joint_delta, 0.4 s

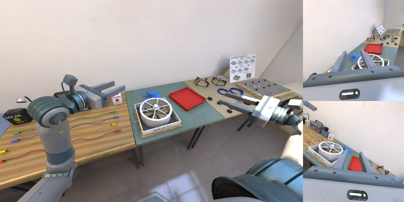R joints -13 31 72 135 -83 79 -37, 393 -507 288, 93 33 -16, 36 -89 27, 48. L joints 40 10 -19 138 -140 86 9, 585 -4 346, 67 -72 -21, -74 -67 -6, 56. Torso joints 696. Camera 133 -28 610, 72 -24 -65, -32 -95 0

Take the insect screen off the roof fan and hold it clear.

R556558322493247466714498 L536411357390365592556500
